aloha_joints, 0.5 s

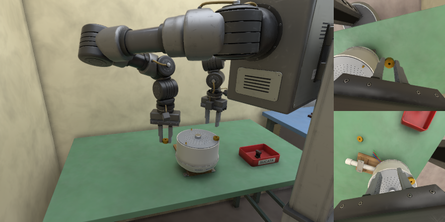R joints 91 -1 -116 119 -66 -12 110, 345 -41 209, 0 0 -100, -99 -14 0, 42. L joints 87 34 -115 132 -71 -20 135, 360 230 205, 1 0 -100, 76 65 0, 25. Torso joints 916. Base. Camera -210 676 596, 73 -58 -35, -62 -78 0
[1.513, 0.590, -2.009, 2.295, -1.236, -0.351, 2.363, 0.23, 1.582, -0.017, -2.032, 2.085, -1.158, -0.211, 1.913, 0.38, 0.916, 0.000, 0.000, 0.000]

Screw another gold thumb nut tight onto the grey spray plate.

[1.531, 0.283, -2.041, 2.291, -1.219, -0.341, 2.653, 0.00, 1.511, 0.192, -2.130, 1.808, -1.026, -0.180, 1.035, 0.38, 0.914, 0.000, 0.000, 0.000]
